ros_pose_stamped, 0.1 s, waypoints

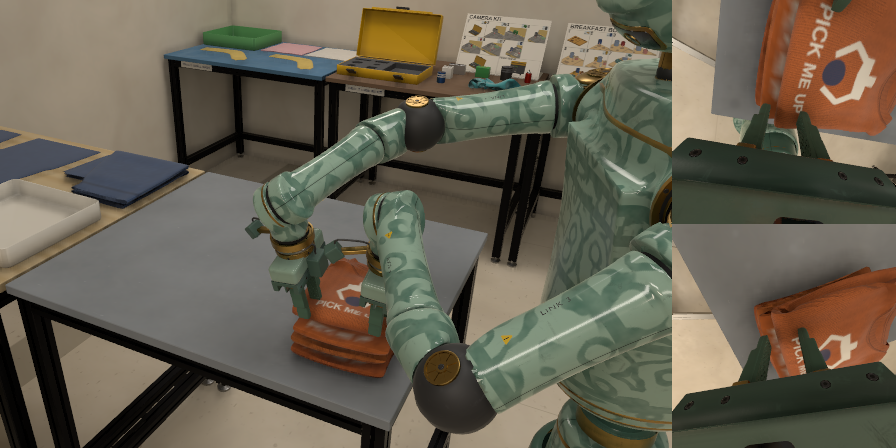R 530 -36 103, -16 -19 -97, -25 -94 22, 36. L 409 -7 103, 5 -19 -98, -24 -95 17, 36. Base. Camera 400 801 686, 9 -89 -45, -99 -12 3
right_pose: {position: {x: 0.5300, y: -0.0357, z: 0.1034}, orientation: {x: 0.983, y: -0.136, z: -0.069, w: 0.105}}
right_gripper: {position: 0.0363}
left_pose: {position: {x: 0.4090, y: -0.0066, z: 0.1027}, orientation: {x: 0.988, y: -0.119, z: 0.038, w: 0.091}}
left_gripper: {position: 0.0358}
base: {forward: 0.0000, left: 0.0000, turn_left: 0.000}

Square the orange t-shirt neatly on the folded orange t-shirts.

right_pose: {position: {x: 0.5299, y: -0.0359, z: 0.0954}, orientation: {x: 0.984, y: -0.132, z: -0.065, w: 0.103}}
left_pose: {position: {x: 0.4088, y: -0.0073, z: 0.0946}, orientation: {x: 0.988, y: -0.119, z: 0.038, w: 0.091}}
base: {forward: 0.0001, left: 0.0001, turn_left: 0.000}
